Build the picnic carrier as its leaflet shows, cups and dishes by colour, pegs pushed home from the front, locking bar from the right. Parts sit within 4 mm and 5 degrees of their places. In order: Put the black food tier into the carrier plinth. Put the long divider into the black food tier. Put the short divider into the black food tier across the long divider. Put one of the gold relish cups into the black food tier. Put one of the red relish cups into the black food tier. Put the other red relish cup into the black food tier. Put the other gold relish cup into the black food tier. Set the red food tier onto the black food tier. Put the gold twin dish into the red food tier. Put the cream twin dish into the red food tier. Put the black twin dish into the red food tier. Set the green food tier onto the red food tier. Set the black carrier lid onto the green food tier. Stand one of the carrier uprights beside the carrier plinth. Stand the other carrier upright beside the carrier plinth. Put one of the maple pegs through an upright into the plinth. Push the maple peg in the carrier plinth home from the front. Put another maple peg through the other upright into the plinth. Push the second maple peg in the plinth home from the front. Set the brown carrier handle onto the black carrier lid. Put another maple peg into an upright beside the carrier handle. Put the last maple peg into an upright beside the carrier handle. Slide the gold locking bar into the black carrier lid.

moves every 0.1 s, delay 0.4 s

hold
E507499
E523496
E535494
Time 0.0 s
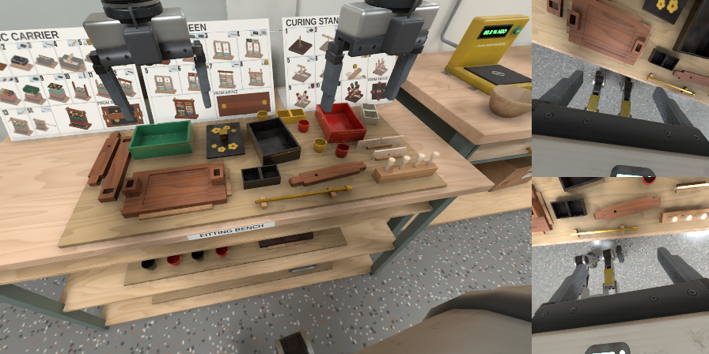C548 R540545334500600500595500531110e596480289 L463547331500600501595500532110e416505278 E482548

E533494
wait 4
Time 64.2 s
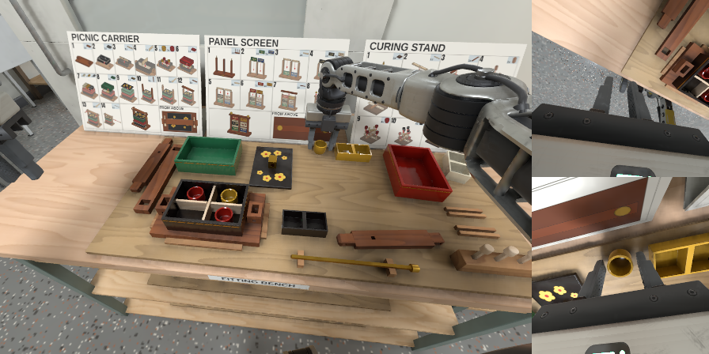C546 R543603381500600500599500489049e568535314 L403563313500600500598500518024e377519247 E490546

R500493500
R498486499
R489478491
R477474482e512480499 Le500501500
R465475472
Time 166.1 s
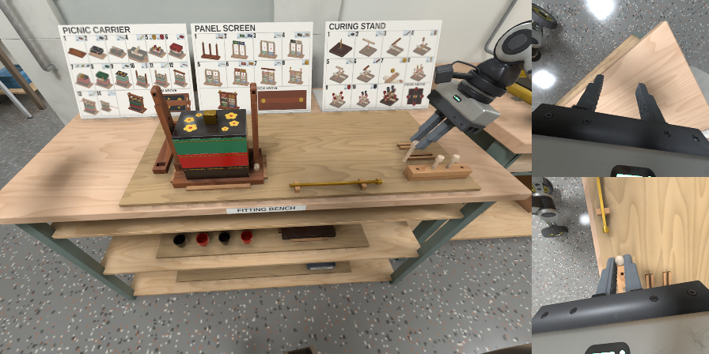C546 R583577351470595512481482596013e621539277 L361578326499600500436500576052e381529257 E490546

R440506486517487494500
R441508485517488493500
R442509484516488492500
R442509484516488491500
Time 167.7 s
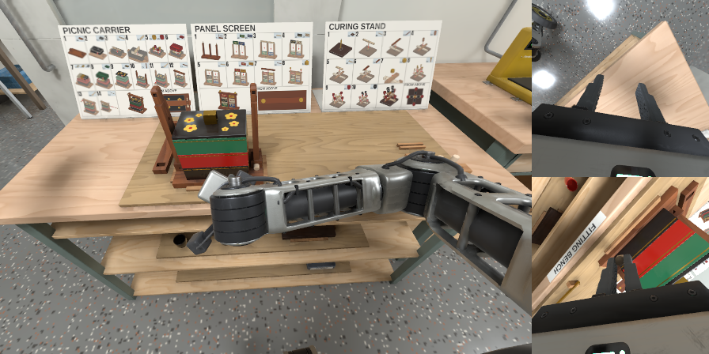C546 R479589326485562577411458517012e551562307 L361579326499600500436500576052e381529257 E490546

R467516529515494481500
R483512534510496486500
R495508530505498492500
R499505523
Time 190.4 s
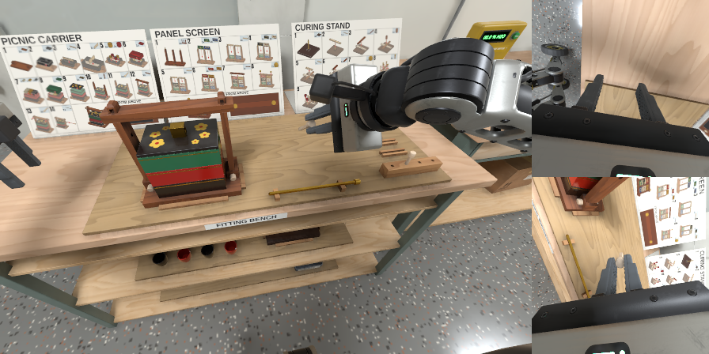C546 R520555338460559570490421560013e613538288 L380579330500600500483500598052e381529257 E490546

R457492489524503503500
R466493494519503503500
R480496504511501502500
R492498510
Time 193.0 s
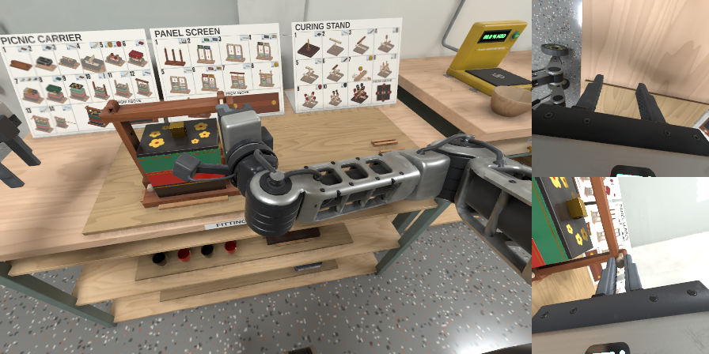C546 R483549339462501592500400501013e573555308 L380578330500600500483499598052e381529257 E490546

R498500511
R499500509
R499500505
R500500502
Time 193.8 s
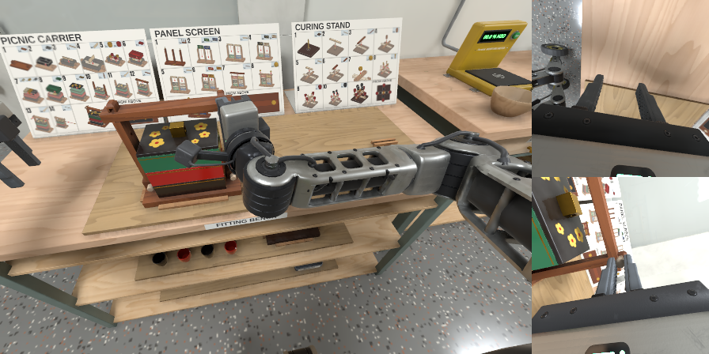C546 R482549346462501592500400501013e573554308 L380578330500600500483500598052e381529257 E490546

hold
hold
R500500499
R501500491
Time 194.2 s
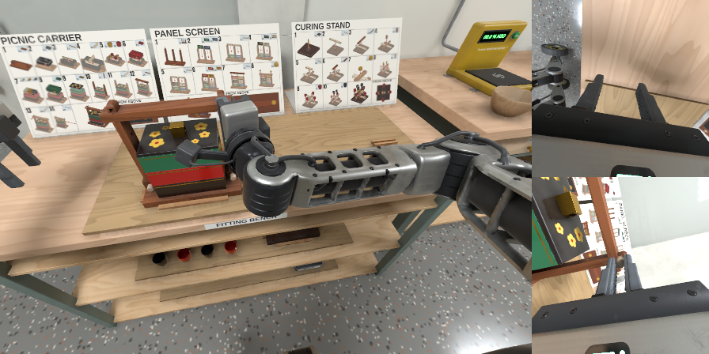C546 R482549346462501592500400501015e573554308 L380578330500600500483500598052e381529257 E490546

R503500480
R503500481
hold
hold
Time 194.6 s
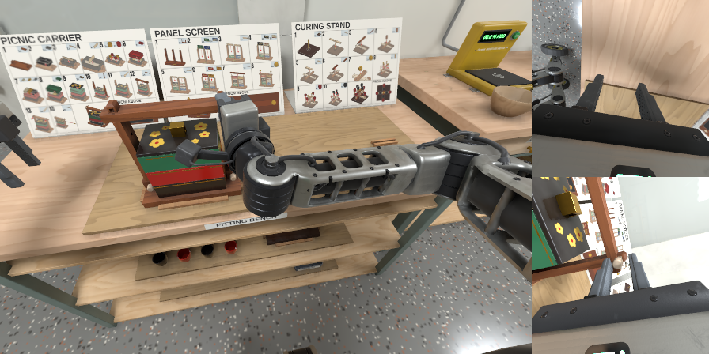C546 R482549345462501592500400501027e573555308 L380578330500600500483500598052e381529257 E490546

R500500500500500500473
hold
hold
hold
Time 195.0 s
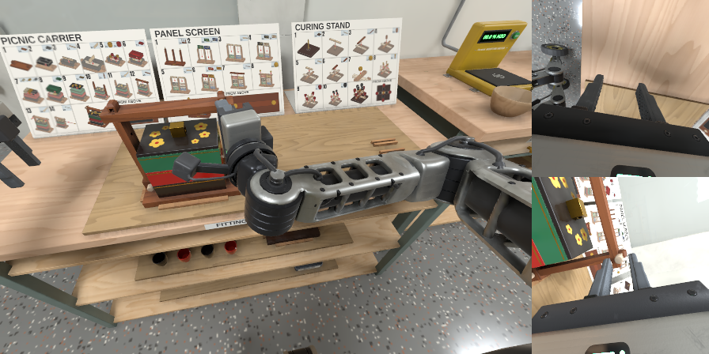C546 R483549340462501592500400501027e573556308 L380578330500600500483500598052e381529257 E490546

hold
R500501504
R499501508
R498501511e501495502
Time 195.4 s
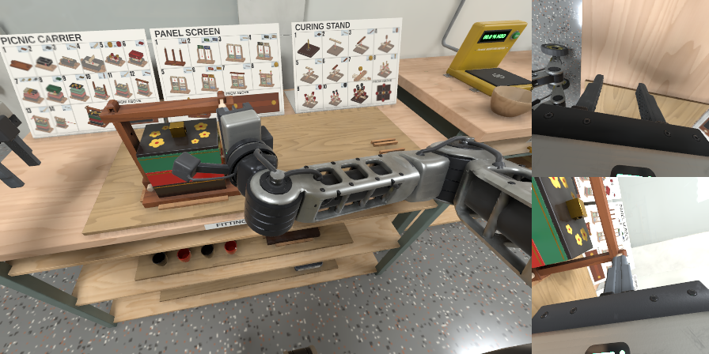C546 R483549339462501592500400501000e573556308 L380578330500600500483500598052e381529257 E490546

R498499512
R498499511
R499499508
hold
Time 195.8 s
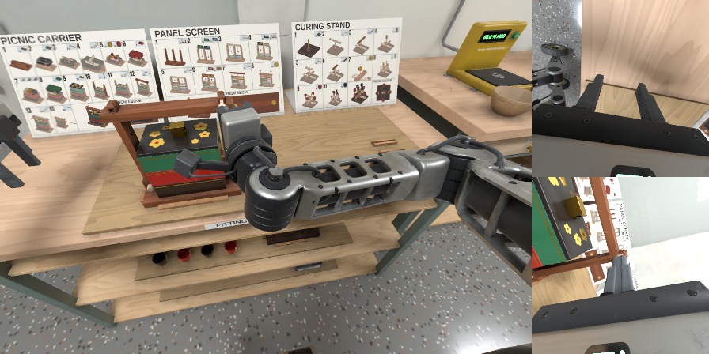C546 R482550342462501592500400501000e573556308 L380578330500600500483500598052e381529257 E490546

R500500499
hold
hold
hold
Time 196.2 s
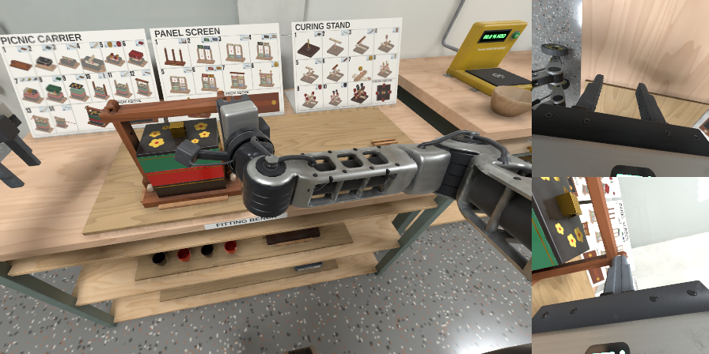C546 R482549346462501592500400501000e573554308 L380578330500600500483500598052e381529257 E490546

R502499493
R505500486499500500500
R518504487494498500500
R534509492488496500500
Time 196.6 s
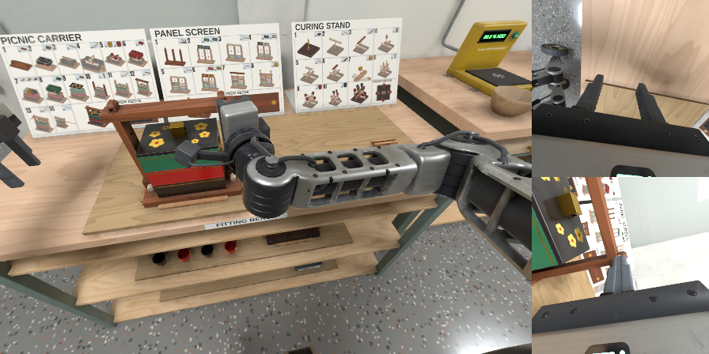C546 R482549345462501592500400501000e573554308 L380578330500600500483499598052e381529257 E490546

R548514501483495500500e562483479
R555517509479494500528e573470469
R557517512477493500500
R558517511477493500500
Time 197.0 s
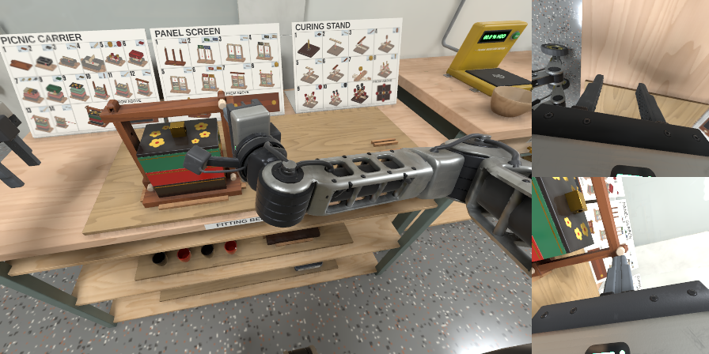C546 R490551341459509591500401510000e583554306 L380578330500600500483500598052e381529257 E490546

R555516511478495500500
R552514510479496500500
R549514510480497499500
R548513509480497499500
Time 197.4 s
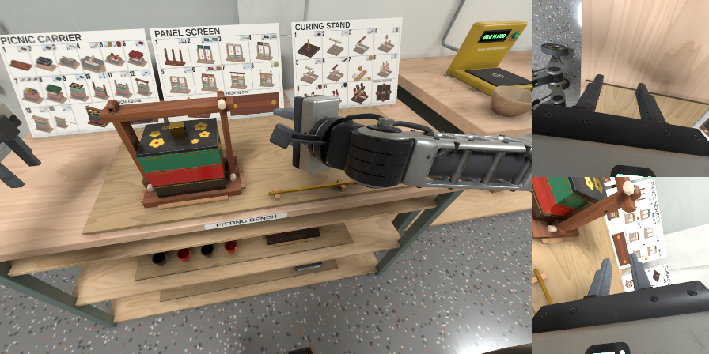C546 R511557344452534581497407538028e606544294 L380578330500600500483500598052e381529257 E490546

R549514508480497498500
R553514509478497497500
R557515509477497497500
R559515509476497497500
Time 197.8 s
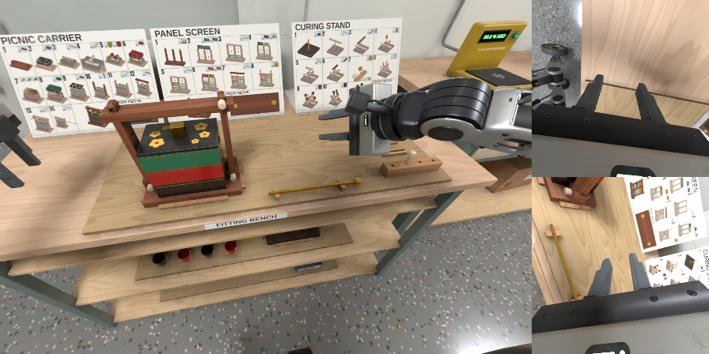C546 R534564349448557564494423564028e622532275 L380578330500600501483499598052e381529257 E490546

R559516509476497496500
R559515510477498494500
R559514509477499493500e484500531
R554512508479499494500e480499534
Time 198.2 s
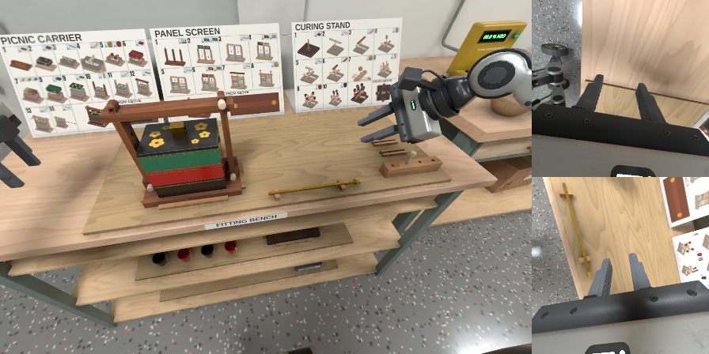C546 R562571353449578536489453587028e625530270 L380578330500600501483499598052e381529257 E490546

R546511507482499495500e477499535
R533509505487499495500e479498529
R520505503492500496500
R510503501496500497500
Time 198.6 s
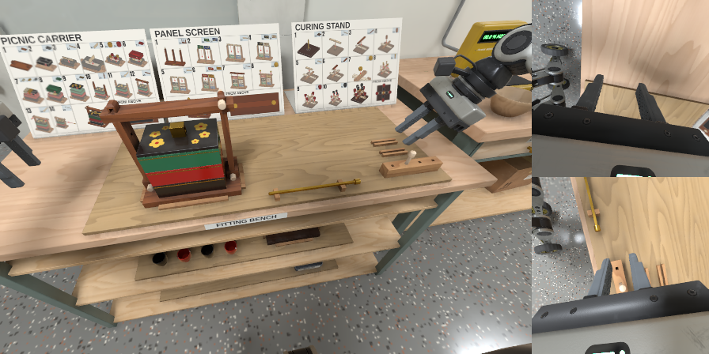C546 R588576357454589506484485598028e618530282 L380579330500600501483499598052e381529257 E490546

hold
hold
R499500501500500500500
hold
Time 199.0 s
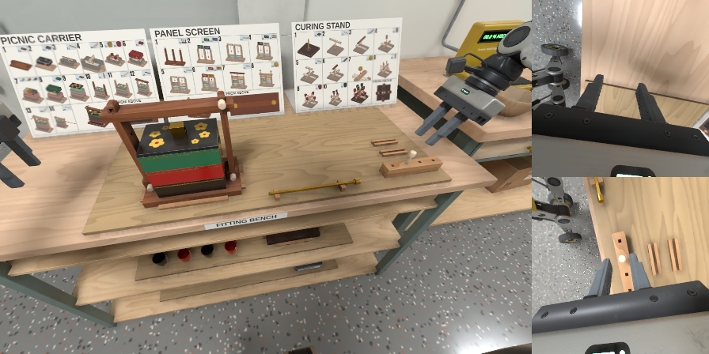C546 R598578358458590494483499599028e612530290 L380578330500600500483500598052e381529257 E490546

R500500500
R500501500
R499506500
R498512500
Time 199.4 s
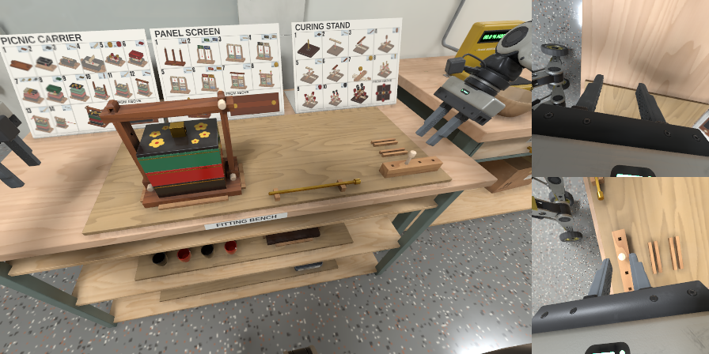C546 R598579359458591493483500599028e611530291 L380578330500600500483500598052e381529257 E490546

R497519500
R497523500
R497519500
R498512499
R499507500
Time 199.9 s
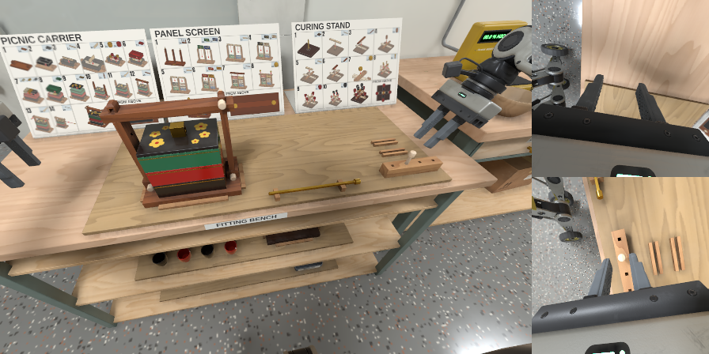C546 R598581359458591493483500599028e611531291 L380578330500600500483500598052e381529257 E490546

R500503500500500500472
hold
hold
R500500500
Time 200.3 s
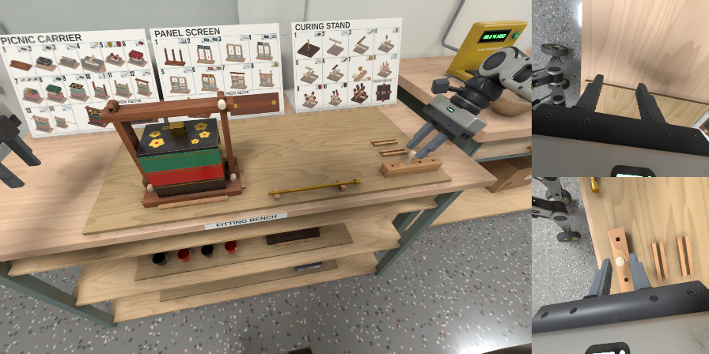C546 R596590358458591493483500599028e611534291 L380578330500600500483500598052e381529257 E490546

R500499500
R500493500
R500485500
R500473500
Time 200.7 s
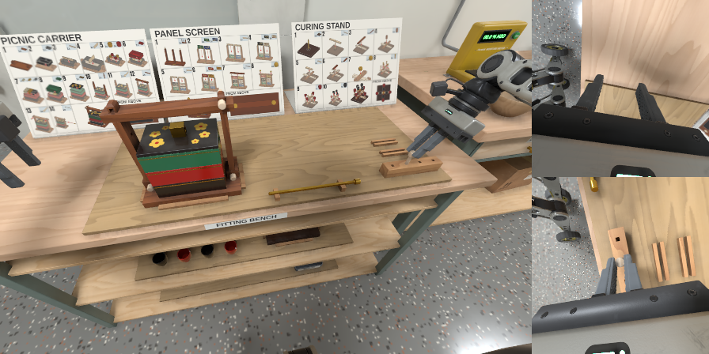C546 R596590358458591493483500599013e611534291 L380578330500600500483500598052e381529257 E490546

R496465499
R479466495505500502500
R460473491510499504500e521491475
R448482487513498506500
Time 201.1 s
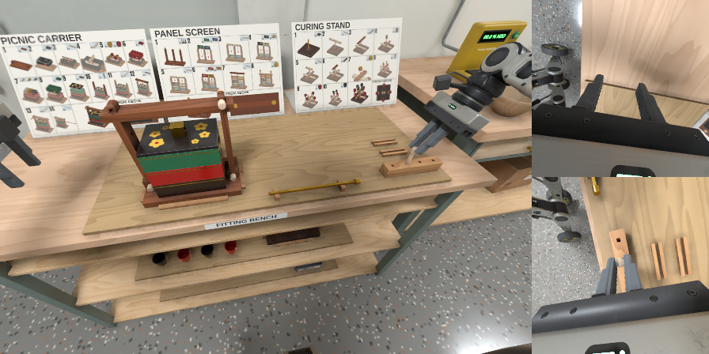C546 R596585358458591493483500599013e611533291 L380578330500600500483500598052e381529257 E490546

R441489486515498508500
R439493486515498508500
R439493485515499508500
R439492485516499508500
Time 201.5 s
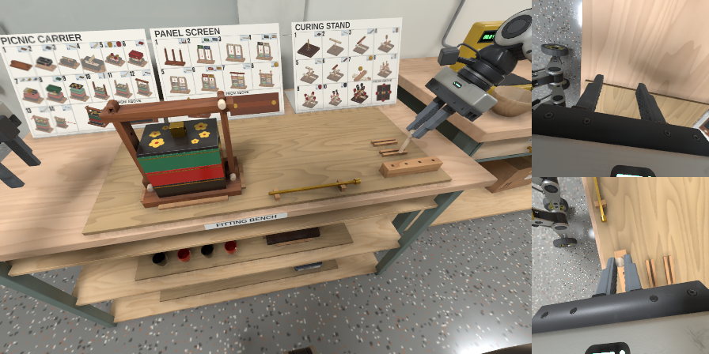C546 R581571355454589504482486597013e618528282 L380578330500600500483500598052e381529257 E490546

R440492486516498507500
R440492486516499506500
R440493486516500506500e496500508
R440492485516500505500
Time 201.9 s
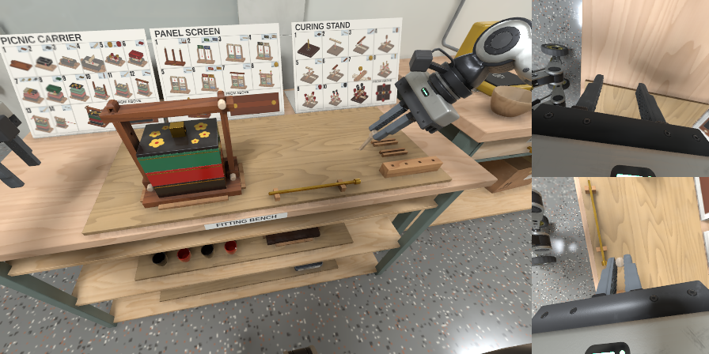C546 R555568349445580523483462591013e623530275 L380578330500600500483500598052e381529257 E490546

R441491485516500504500
R441492485516500504500
R441492486517500504500
R441491486517501504500
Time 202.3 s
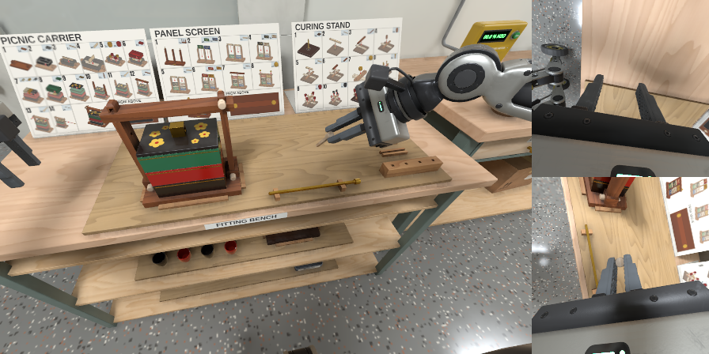C546 R532565344440570539485442580013e622530276 L380578330500600500483500598052e381529257 E490546

R442490486517501504500
R443489486517502504500
R443489486517503503500
R442489486517503503500e430523528
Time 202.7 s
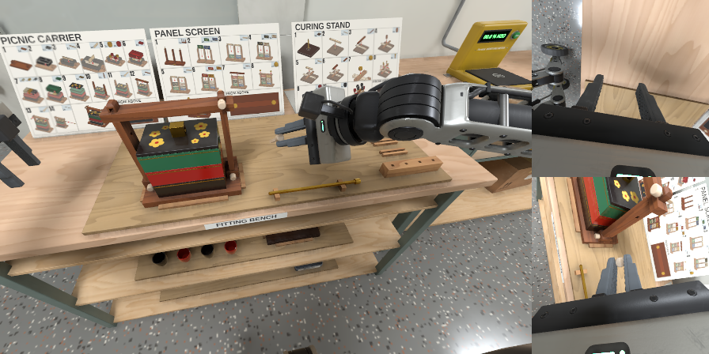C546 R502561336436553556489422561013e609536293 L380578330500600500483499598052e381529257 E490546

R442490485517503502500e426517521
R442490484517504502500e423513513
R442490484517504502500e425509505
R443490484517504501500e429505498
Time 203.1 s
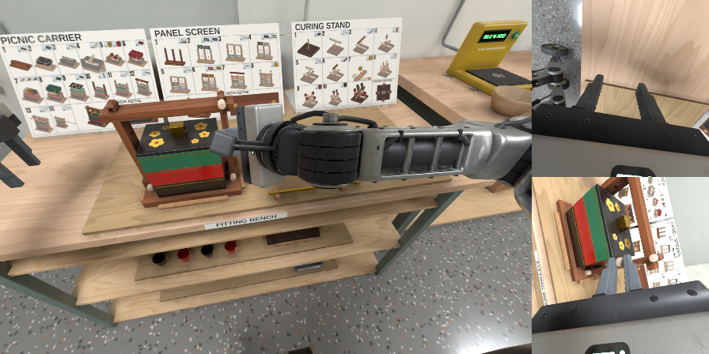C546 R477557330436534569495408540013e582547308 L380578330500600500483499598052e381529257 E490546

R445490484516503501500e434502492
R453491488513502501500e447499490
R464493494510502501500e463497491
R480496503
